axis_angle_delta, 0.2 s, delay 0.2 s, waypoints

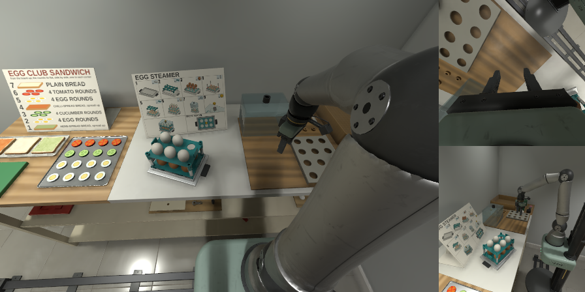R 408 -113 155, 0 0 -100, -68 73 0, 51. Base. Head -2 49. Camera 10 147 627, 65 -3 -76, -4 -100 0

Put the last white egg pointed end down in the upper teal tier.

position: 0.2 -10.4 -1.7; rotation: -0.04 -0.08 -1.00 2.7
base: 0.0 0.0 0.0
head: -0.2 0.0
